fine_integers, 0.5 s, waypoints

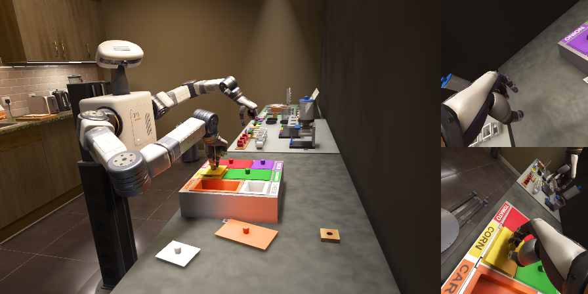R 442 -43 913, 1 0 -100, 0 100 0, 12, tips 15 31 124, 23 59 125, 6 57 125, -10 43 56, -22 42 51. L 521 359 993, 0 0 -100, -100 1 0, 29, tips 11 -14 124, 21 -72 125, 6 -44 74, -9 -40 66, -22 -39 60. Base. Camera 760 -1043 1282, -26 92 -27, 96 26 -6
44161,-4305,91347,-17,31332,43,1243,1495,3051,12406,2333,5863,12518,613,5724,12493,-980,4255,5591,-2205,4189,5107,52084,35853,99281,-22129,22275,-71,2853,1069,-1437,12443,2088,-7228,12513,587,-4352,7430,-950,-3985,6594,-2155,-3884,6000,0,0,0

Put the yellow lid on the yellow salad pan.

44175,-4316,90187,-192,31289,116,0,1506,3799,12203,2265,5473,12415,597,5313,12300,-994,4197,5617,-2161,4153,5127,52069,35876,99265,-22130,22275,-71,2881,1061,-1453,12431,2056,-7290,12469,585,-4353,7439,-949,-3981,6592,-2141,-3885,6010,1,7,1
